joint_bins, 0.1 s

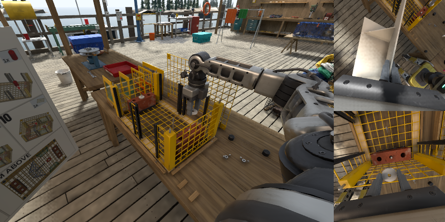R joints 61 74 -57 87 -97 94 7, 425 -472 990, -1 1 -100, 6 -100 -1, 39. L joints 116 43 -65 105 -62 104 18, 362 128 1300, 19 -29 -94, -83 -56 0, 3. Torso joints 468. Base. Head -40 36. Camera 107 -56 1357, 62 -52 -59, -64 -77 0

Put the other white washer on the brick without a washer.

121 125 126 122 126 118 128 82 128 128 128 128 128 128 128 0 128 128 128 128 128 128
